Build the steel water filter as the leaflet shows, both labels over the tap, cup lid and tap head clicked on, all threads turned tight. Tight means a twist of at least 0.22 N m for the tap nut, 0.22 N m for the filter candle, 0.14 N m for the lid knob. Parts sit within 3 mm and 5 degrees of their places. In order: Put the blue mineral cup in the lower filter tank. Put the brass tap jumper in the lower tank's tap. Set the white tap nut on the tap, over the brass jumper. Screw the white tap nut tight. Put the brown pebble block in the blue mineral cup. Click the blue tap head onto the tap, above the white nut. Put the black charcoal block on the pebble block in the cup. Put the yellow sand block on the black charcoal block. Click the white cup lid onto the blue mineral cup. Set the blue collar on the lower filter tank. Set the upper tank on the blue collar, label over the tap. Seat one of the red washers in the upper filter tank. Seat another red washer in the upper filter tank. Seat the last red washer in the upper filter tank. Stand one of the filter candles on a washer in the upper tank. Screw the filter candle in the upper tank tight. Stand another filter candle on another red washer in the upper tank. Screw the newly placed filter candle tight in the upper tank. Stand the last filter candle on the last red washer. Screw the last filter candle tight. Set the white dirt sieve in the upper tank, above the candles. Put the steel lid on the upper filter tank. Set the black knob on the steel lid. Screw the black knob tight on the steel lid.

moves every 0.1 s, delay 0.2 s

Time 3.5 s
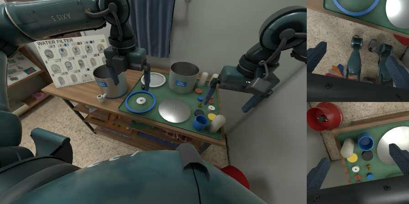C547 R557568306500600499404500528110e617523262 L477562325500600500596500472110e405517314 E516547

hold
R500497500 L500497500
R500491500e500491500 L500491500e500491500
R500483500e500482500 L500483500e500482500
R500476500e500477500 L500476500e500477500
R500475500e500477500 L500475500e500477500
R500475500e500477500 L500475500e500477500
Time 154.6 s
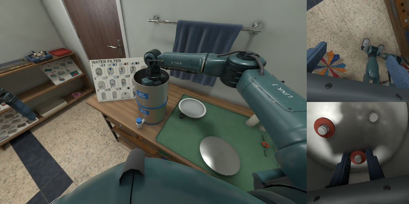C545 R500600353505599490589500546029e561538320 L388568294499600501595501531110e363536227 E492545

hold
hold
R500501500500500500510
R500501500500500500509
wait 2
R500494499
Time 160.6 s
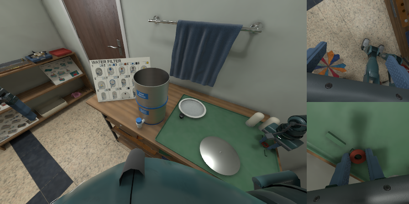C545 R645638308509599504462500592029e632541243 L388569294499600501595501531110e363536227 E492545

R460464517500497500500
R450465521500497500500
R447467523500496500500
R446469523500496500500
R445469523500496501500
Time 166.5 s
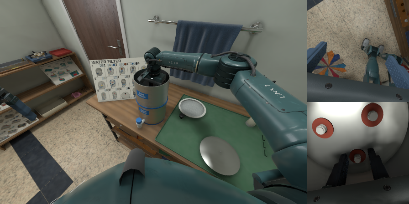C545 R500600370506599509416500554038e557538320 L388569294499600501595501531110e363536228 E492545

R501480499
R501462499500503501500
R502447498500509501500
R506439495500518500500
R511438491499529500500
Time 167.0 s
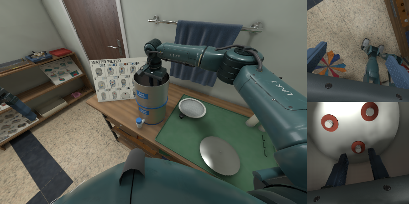C545 R501583369506599508421500561038e558531319 L388569294499600501595501531110e363536228 E492545

R521448489499530501522
R535462488499522501500
R548482487499513501500
R557498487499508501500
R562510486499505501500
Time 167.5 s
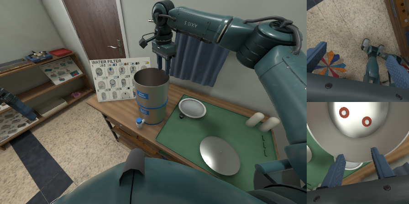C545 R515563364508600505449500586057e570520316 L388569294499600501595501531110e363536228 E492545

R561516486499503501500
R561519487499503500500e552510475
R561521487499503500500
R560520487499503501500
R561520487499503501500
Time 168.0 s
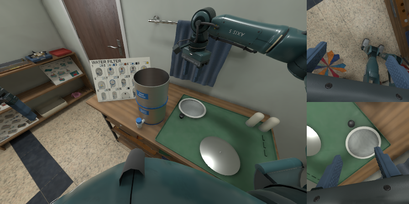C545 R551571356506600503457500590060e599526304 L388569294499600501595500531110e363536228 E492545

R561520487499503501500
R560520487499502501500
R561521487499502501500
R561520487499502501500
R560520486499503501500
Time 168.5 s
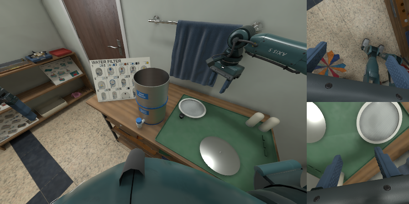C545 R580581350504600502461500592060e618534286 L388569294499600501595500531110e363536228 E492545

R560520486
R560520487500502500500
R561520487499502501500
R561521487499502501500
R560520486500502500500
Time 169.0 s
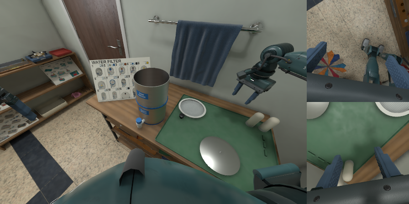C545 R616593343501600500465500594060e627538269 L388569294499600501595501531110e363536228 E492545

R560520486500502500500
R560520486500502500500
R560521487500502500500
R559521487500502500500
R551520489500502500500
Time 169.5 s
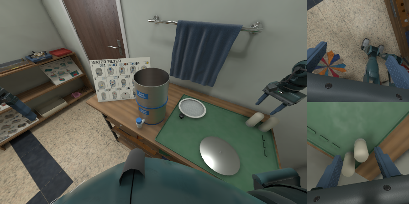C545 R645603336500600500468500595060e629540263 L388569294499600501595501531110e363536228 E492545

R539517491
R523512495
R509505499
hold
hold
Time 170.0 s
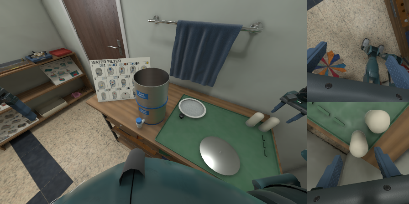C545 R662611332499600500470500595060e628542267 L388569294499600501595501531110e363536227 E492545

hold
hold
R499504501
R499510502
R499522502
R500532501
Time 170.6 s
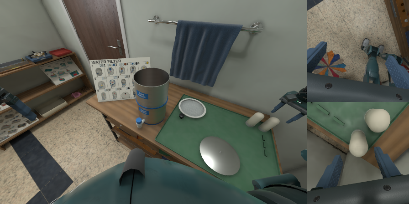C545 R662612333500600500469500595060e628542268 L388569294499600501595501531110e363536228 E492545

R500530500
R500522500500500499460
R500512500500500499460
R500504500500500500460
R500500500500500500460
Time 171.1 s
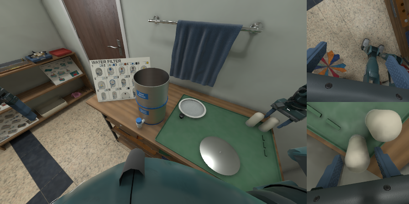C545 R662625333500600500470500595050e626546272 L388569294499600501595501531110e363536228 E492545

R500500500500500500460
hold
hold
hold
R500488499500501500500
R497475496
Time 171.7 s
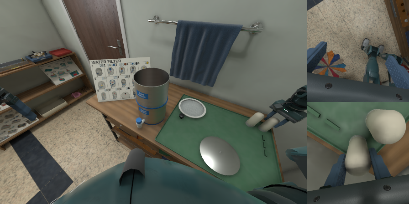C545 R662625333500600500470500595041e626546272 L388569294499600501595501531110e363536228 E492545

R488466489500499500500
R475464483500495500500
R460465484500490501500
R448468490500485501500
R443471499500482501500
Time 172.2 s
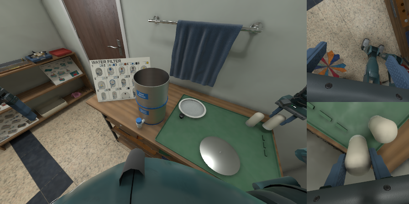C545 R655611328501600500465500594041e631540256 L388569294499600501595501531110e363536228 E492545

R440471507500481501500
R440472511499482501500
R439472512499482500500
R439472512500481500500
R439472513500481501500
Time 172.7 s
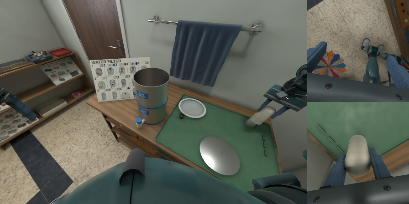C545 R625595329500600500438500578041e631539255 L388569294499600501595501531110e363536228 E492545

R441473513499482501500
R440473513499481501500e490495535 Le501500500
R440473512500481501500
R441472511500482500500
R441472512500482500500
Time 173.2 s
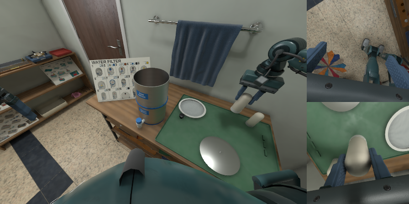C545 R593581335500600500415500552041e626538271 L388569294499600501595501531110e363536228 E492545

R440472512500482500500
R441473512500482501500e471486541
R441472512500481501500e467482539
R441472512500482500500e463476536
R441472511500482500500e460471532
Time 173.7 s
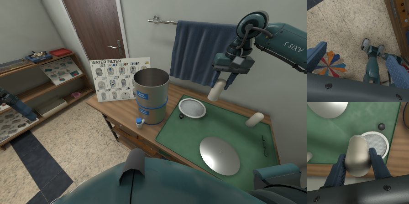C545 R561566341500600500402500521041e612531294 L388569294499600501595501531110e363537228 E492545

R442473511501482500500e458470527
R442474512501482501500e454467522
R440475512500481501500e449470520
R438479512500481500500
R439491511501481500500
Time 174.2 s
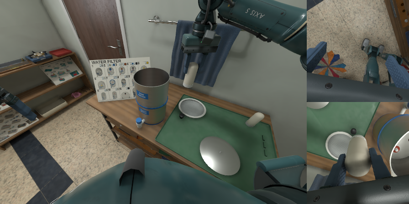C545 R530551347500600500401500487041e587515308 L388569294499600501595501531110e363536228 E492545

R442503510501481500500
R456514506501485500500
R471519502500489501500
R487513500500494501500
R497505500
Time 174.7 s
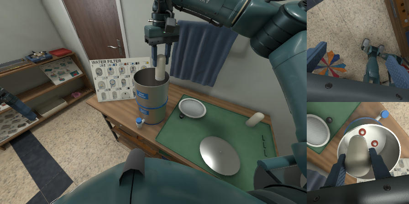C545 R501552352501600500411500455041e564515315 L388569294499600501595501531110e363536228 E492545

hold
hold
R502514501
R504529502
R503543502
